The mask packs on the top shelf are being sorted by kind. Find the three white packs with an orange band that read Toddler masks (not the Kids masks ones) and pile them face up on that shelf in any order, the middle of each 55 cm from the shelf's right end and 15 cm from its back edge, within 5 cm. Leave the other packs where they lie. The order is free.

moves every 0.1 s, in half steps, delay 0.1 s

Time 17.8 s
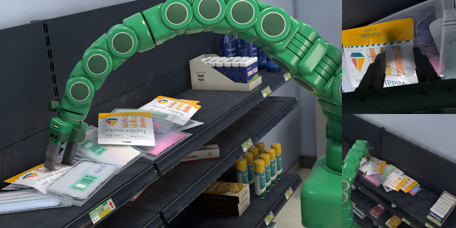C516 R410631586460591493552529580052e498541599

R503504505498500499497
R501504503500500500497
R501502503500500500497
R501502503500500500497
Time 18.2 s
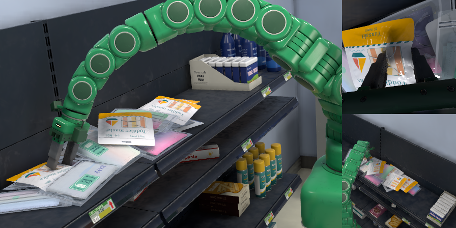C516 R411631587459591491551531580046e499540602

R499502502500500500497
R499502502500500500497
R500502500
R500502500500500500497
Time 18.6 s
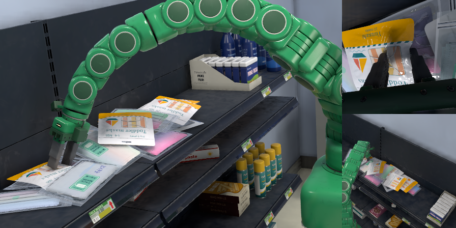C516 R411631588459591490551532580041e499540602

hold
R500502500500500500497
hold
R499502502500500500497
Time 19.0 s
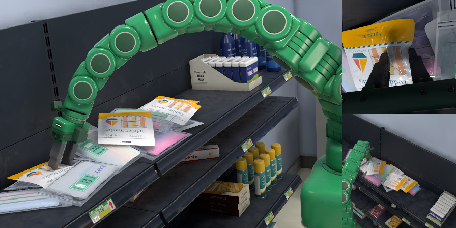C516 R411631587459591490551532580037e499541602

hold
R500502500500500500497
hold
R500502500500500500497
